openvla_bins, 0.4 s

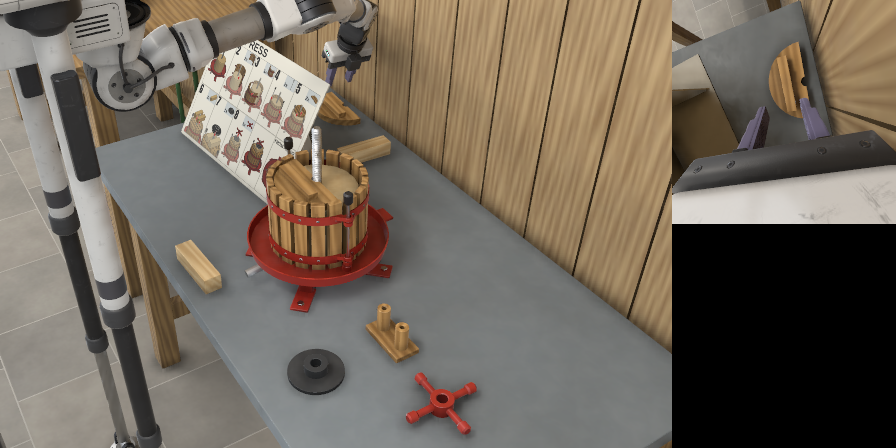R 8 -363 1984, -21 51 83, 88 -27 39, 44. Base. Camera 1048, 0 -79 -61

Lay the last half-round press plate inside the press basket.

122 135 156 128 128 127 103 128 128 128
